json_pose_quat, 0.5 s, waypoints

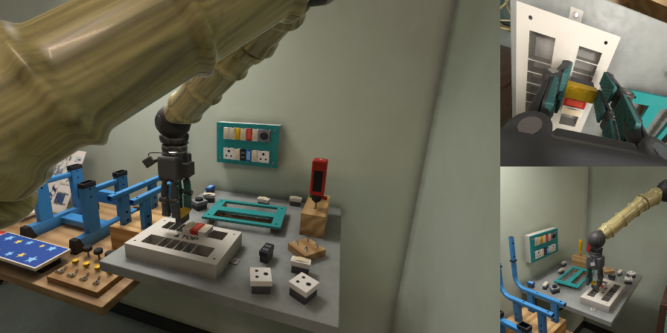R 594 -74 101, 0 0 -100, 98 19 0, 44. Base. Camera 103 -576 394, 84 47 -25, 50 -87 3
{"arm": {"position": [0.594, -0.074, 0.101], "rotation": [0.000, 0.637, 0.771, 0.001], "gripper": 0.044}, "base": [0.000, 0.000, 0.000]}

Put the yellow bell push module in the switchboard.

{"arm": {"position": [0.594, -0.075, 0.083], "gripper": 0.036}}
